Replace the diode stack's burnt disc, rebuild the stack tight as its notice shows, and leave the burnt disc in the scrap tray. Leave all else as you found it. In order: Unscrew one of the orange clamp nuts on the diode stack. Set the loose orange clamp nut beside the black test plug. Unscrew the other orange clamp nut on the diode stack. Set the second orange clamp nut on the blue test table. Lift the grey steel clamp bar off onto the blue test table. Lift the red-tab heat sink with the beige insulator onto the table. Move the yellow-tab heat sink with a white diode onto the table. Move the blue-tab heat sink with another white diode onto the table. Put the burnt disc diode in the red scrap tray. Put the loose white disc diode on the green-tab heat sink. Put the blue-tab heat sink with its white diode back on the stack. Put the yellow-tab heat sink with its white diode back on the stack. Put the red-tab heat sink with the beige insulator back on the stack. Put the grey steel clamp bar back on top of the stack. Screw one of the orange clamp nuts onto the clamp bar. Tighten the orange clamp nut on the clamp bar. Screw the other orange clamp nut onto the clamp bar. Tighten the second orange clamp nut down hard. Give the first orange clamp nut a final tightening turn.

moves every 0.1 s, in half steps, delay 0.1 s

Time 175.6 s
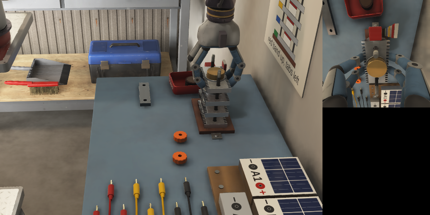C533 R534627474500600500600500507049t519468646i518533646m482533646r482468646e463503491

hold
R500500500t500521494i500469490m500469490r500531490
Rt500507499i500489498m500489498r500511498
Rt500499500i500500501m500500501r500500501
Ri500501500m500501500r500499500
hold
R500498500t500500499i500500499m500500499r500500499
R500480500t500498500i500502500m500502500r500498500
R500458500t500493500i500506500m500506500r500493500
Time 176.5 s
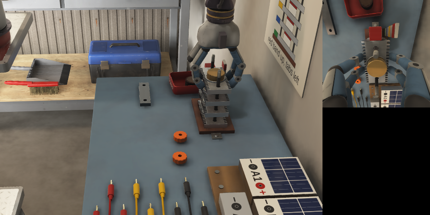C533 R534627474500600500600500507054t519465646i518535646m482536646r482465646e463503491

R500436500t500493501
R500428500t500496501m500504500r500496500
R496424502
R490430507
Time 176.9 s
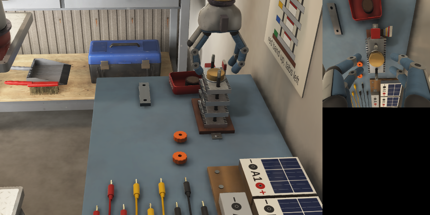C533 R534615474500600500600500507066t519458646i518541646m482541646r482459647e458498492

R473454517
R454484530
R437518540
R428542548
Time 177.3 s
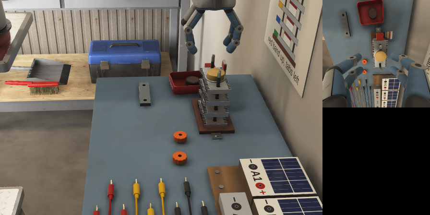C533 R528605477501600500600499507066t519459647i518541646m482541646r482459647e451490495

R424558550501502502500
R426564549
R429570546
R432572544
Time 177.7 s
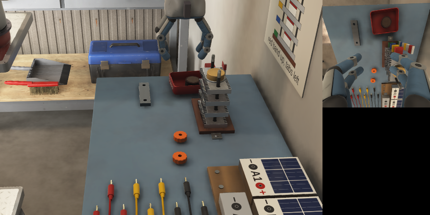C533 R513616487500600500600500506066t519459647i518541646m482541646r482459647e447486499

R433576541
R436578542
R440580538
R450576534
